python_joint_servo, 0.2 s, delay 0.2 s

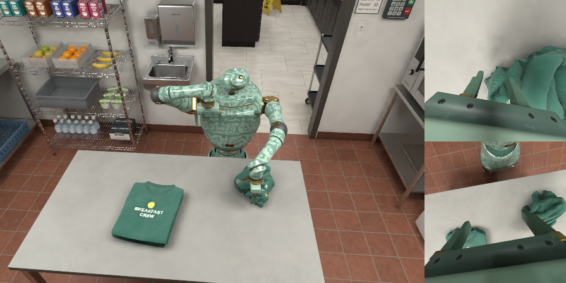R joints 150 35 -90 106 -94 130 -151, 390 -135 313, 0 0 -100, 0 100 0, 110. L joints 117 4 -116 43 145 -98 154, 679 101 64, 3 1 -100, -100 1 -3, 51. Torso joints 204. Base. Camera 1648 -96 1297, -75 -1 -66, -1 100 0
right.servo_j([2.618, 0.611, -1.575, 1.844, -1.632, 2.273, -2.639])
right.gripper.move(0.110)
left.servo_j([2.042, 0.075, -2.026, 0.752, 2.534, -1.707, 2.685])
left.gripper.move(0.051)
torso.move(0.204)
base.move(0.000, 0.000, 0.000)

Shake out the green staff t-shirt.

left.servo_j([1.969, 0.082, -2.033, 0.776, 2.449, -1.609, 2.666])
